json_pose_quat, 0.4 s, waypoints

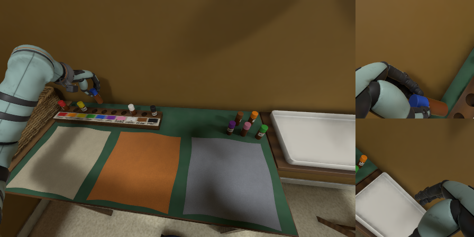R 423 -368 258, 0 0 -100, 100 0 0, 81, tips 13 -10 103, 18 89 104, 3 90 105. L 575 433 139, 9 12 -99, -99 12 -7, 14, tips 13 -25 104, 18 -52 105, 3 -52 105. Base. Head 12 34. Camera 215 18 469, 63 17 -76, 19 -98 -5
{"right": {"position": [0.423, -0.368, 0.258], "rotation": [0.001, -0.707, -0.707, 0.000], "gripper": 0.081, "thumb": [0.013, -0.010, 0.103], "index": [0.018, 0.089, 0.104], "middle": [0.003, 0.090, 0.105]}, "left": {"position": [0.575, 0.433, 0.139], "rotation": [0.074, -0.664, 0.744, 0.017], "gripper": 0.014, "thumb": [0.013, -0.025, 0.104], "index": [0.018, -0.052, 0.105], "middle": [0.003, -0.052, 0.105]}, "base": [0.000, 0.000, 0.000], "head": [0.202, 0.599]}

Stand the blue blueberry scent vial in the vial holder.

{"right": {"position": [0.422, -0.368, 0.258]}, "left": {"position": [0.574, 0.443, 0.093], "rotation": [0.076, -0.665, 0.743, 0.020], "gripper": 0.000, "thumb": [0.013, -0.039, 0.099], "index": [0.017, -0.044, 0.102], "middle": [0.003, -0.045, 0.103]}}
